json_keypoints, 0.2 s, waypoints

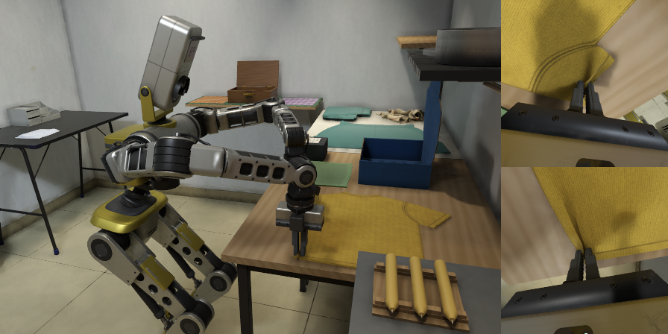R 535 -212 776, 0 0 -100, 100 -1 0, 6. L 457 84 776, 0 0 -100, -85 -53 0, 7. Base. Camera 704 -1042 1307, -31 89 -34, 95 32 -4
{"right": {"points": [535.0, -212.7, 895.7, 521.5, -212.3, 775.8, 547.7, -212.5, 775.7]}, "left": {"points": [457.0, 83.5, 896.0, 445.7, 76.5, 776.0, 468.3, 90.8, 776.0]}, "base": [0.0, 0.0, 0.000]}

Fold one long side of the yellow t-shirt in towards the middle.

{"right": {"points": [528.2, -212.3, 899.7, 517.1, -212.3, 779.7, 538.3, -212.4, 779.7]}, "left": {"points": [449.6, 84.2, 900.0, 438.2, 76.1, 780.0, 461.7, 90.9, 780.0]}, "base": [0.0, 0.0, 0.001]}
